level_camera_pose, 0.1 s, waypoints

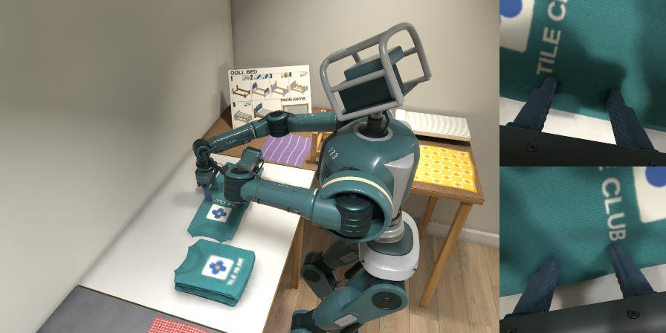R -178 934 1110, 10 99 -4, -28 -1 -96, 56. L -50 931 1075, -18 98 7, 26 -2 97, 56. Base. Camera 1732, -2 59 81, 100 3 0
R456734528510599496472499404056 L488733519482598507526498597056 B500500500

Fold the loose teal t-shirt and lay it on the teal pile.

R456735528510599497472500404056 L487734519
